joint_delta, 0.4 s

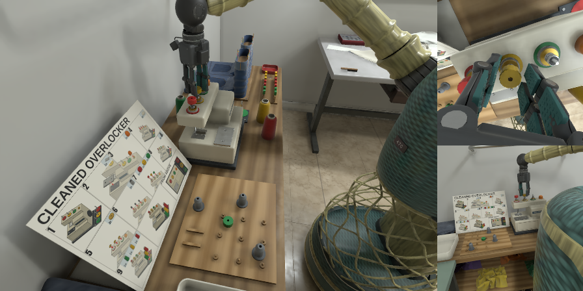R joints 129 23 51 77 -51 -80 80, 859 -132 246, 0 0 -100, -67 -74 0, 36. Torso joints 469. Base. Camera 750 582 617, 4 -75 -66, -100 -5 0

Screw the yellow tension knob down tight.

R455528583501433459024500 B500500500
